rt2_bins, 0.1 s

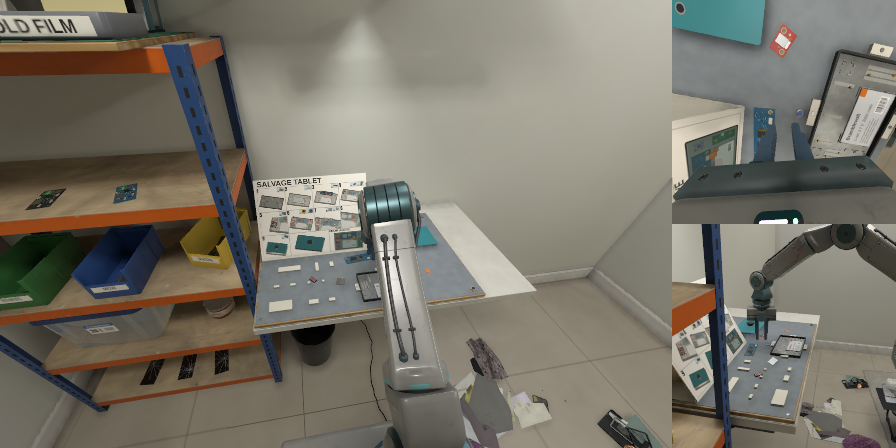R 680 -102 58, 0 0 -100, -96 -27 0, 21. Base. Camera 21 138 733, 78 -12 -61, -16 -99 0

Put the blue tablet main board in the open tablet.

0 132 129 126 128 129 121 206 128 128 128
